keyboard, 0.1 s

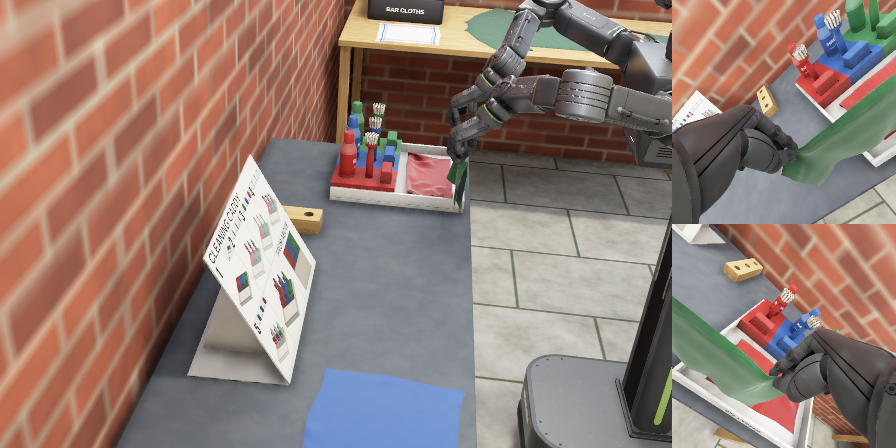R 361 807 1925, 0 100 0, -99 0 14, 0, tips 12 33 102, 21 40 105, 5 44 102, -9 36 47, -18 35 43. L 335 806 1732, 0 100 0, 99 0 -13, 0, tips 14 -36 103, 21 -43 106, 4 -42 103, -9 -36 47, -19 -35 43. Base. Camera 996, 2 50 87, 100 -4 0

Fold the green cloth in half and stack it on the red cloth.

B 0 -24 0.0
